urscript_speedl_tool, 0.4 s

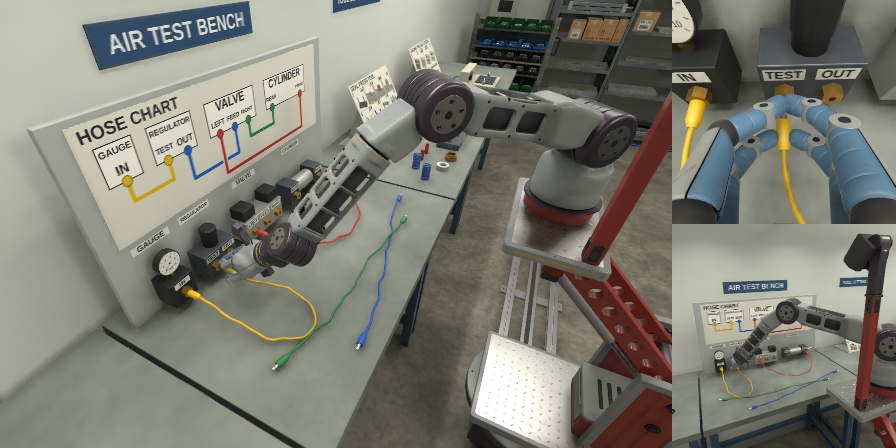R -265 626 657, -71 60 38, 47 0 88, 0, tips 18 -3 146, 18 6 148, -18 11 146, -18 -13 146. Camera 1556, 0 60 80, 100 0 0

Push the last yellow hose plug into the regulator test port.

speedl(in_tool([0.024, 0.001, 0.032, 0.00, 0.00, 0.00]), a=5)
rq_move(255)
set_thumb([0.000, 0.000, 0.000])
set_index([0.000, 0.000, 0.000])
set_middle([0.000, 0.000, 0.000])
set_ring([0.000, 0.000, 0.000])
